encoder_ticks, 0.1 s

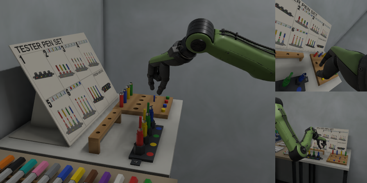R joints -6 33 123 -80 48, 460 -350 977, 15 -10 -98, 82 -54 18, 8, tips 15 30 125, 16 62 126, 6 43 74, -10 40 66. Torso joints 812. Camera 269 366 1208, 31 -90 -31, -94 -34 3
1984,2428,3442,1139,2597,8,15,30,125,16,62,126,6,43,74,-10,40,66,812

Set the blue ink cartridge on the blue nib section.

2029,2455,3364,1114,2662,8,15,30,125,15,63,126,6,43,74,-10,40,66,812
